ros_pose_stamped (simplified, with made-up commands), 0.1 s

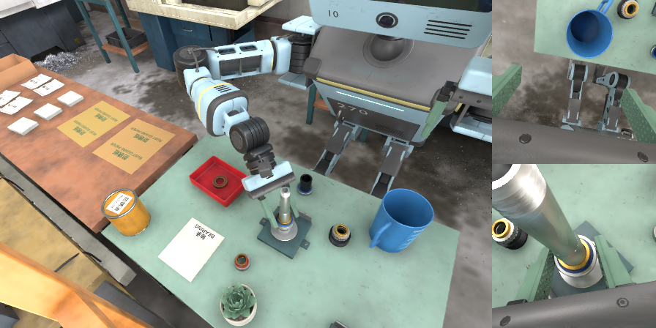R 547 -40 79, 31 64 -70, 88 -47 -3, 45. L 383 199 306, 0 0 -100, 0 -100 0, 110. Base. Camera 823 114 625, -49 -45 -74, -59 80 -9
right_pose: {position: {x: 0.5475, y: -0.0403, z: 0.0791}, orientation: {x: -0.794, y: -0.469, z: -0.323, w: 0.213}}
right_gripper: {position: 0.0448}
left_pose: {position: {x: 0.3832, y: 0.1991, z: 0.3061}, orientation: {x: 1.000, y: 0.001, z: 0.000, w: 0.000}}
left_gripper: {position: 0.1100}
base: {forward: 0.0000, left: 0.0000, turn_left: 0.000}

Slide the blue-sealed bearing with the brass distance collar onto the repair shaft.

right_pose: {position: {x: 0.5481, y: -0.0389, z: 0.0750}, orientation: {x: -0.789, y: -0.479, z: -0.334, w: 0.189}}
right_gripper: {position: 0.0354}
left_pose: {position: {x: 0.3836, y: 0.1995, z: 0.3061}, orientation: {x: 1.000, y: 0.001, z: 0.000, w: 0.000}}
base: {forward: -0.0001, left: 0.0000, turn_left: 0.000}
